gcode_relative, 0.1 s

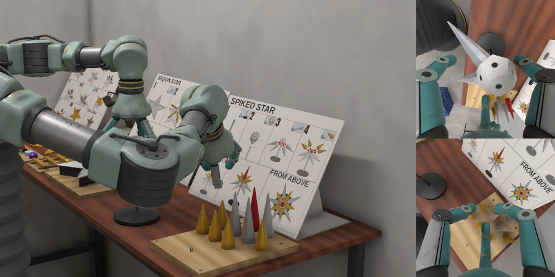R 557 -330 155, 54 37 -76, 31 -92 -22, 39, tips 0 -28 146, 24 13 146, -24 14 147. L 500 -95 162, 0 0 -100, 84 54 0, 114, tips 0 65 147, 57 -33 147, -56 -33 147. Base. Camera -464 -1342 595, 68 69 -25, 72 -70 0

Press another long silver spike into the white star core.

T1 G91 G1 X11.7 Y-13.8 Z-3.6 A-4.3 B5.1 C1.3 S39.6
T2 G91 G1 X0.0 Y0.0 Z0.0 A0.0 B0.0 C0.0 S113.3
